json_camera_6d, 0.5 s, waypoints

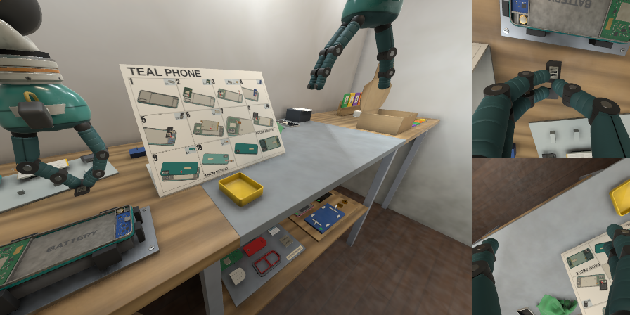R 227 -150 309, 0 90 43, -99 6 -12, 126, tips 0 -75 146, 12 74 147, -12 74 147. L -268 35 270, -1 90 43, -78 27 -57, 2, tips 0 10 144, 12 -9 146, -12 -9 146. Base. Camera 228, 0 -90 -43
{"right": {"position": [0.227, -0.150, 0.309], "rotation": [0.131, 0.423, -0.896, -0.991, 0.056, -0.118], "gripper": 0.126, "thumb": [0.000, -0.075, 0.146], "index": [0.012, 0.074, 0.147], "middle": [-0.012, 0.074, 0.147]}, "left": {"position": [-0.268, 0.035, 0.270], "rotation": [0.630, 0.339, -0.699, -0.777, 0.268, -0.570], "gripper": 0.002, "thumb": [0.000, 0.010, 0.144], "index": [0.012, -0.009, 0.146], "middle": [-0.012, -0.009, 0.146]}, "base": [0.000, 0.000, 0.000]}

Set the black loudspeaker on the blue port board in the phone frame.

{"right": {"position": [0.226, -0.150, 0.309], "rotation": [0.131, 0.424, -0.896, -0.991, 0.056, -0.118], "gripper": 0.126, "thumb": [0.000, -0.075, 0.146], "index": [0.012, 0.074, 0.147], "middle": [-0.012, 0.074, 0.147]}, "left": {"position": [-0.176, 0.063, 0.225], "rotation": [0.553, 0.359, -0.752, -0.833, 0.241, -0.498], "gripper": 0.000, "thumb": [0.000, 0.007, 0.143], "index": [0.012, -0.008, 0.145], "middle": [-0.012, -0.008, 0.145]}, "base": [0.000, 0.000, 0.000]}
